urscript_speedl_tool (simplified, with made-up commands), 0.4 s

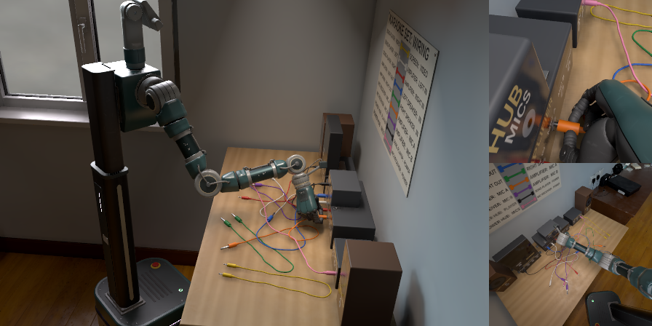R 306 957 1408, 57 82 10, -18 24 -95, 2, tips 16 34 106, 18 58 108, 7 45 63, -11 43 55, -22 42 51. Base. Camera 1767, 1 46 89, 100 -2 0

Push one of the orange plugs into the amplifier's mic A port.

speedl(in_tool([0.016, -0.002, 0.007, 0.00, 0.08, 0.00]), a=5)
rq_move(255)
set_thumb([0.000, 0.000, 0.000])
set_index([0.000, 0.000, 0.000])
set_middle([0.000, 0.000, 0.000])
set_ring([0.000, 0.000, 0.000])
set_little([0.000, 0.000, 0.000])
set_base([0.000, 0.000, 0.000])
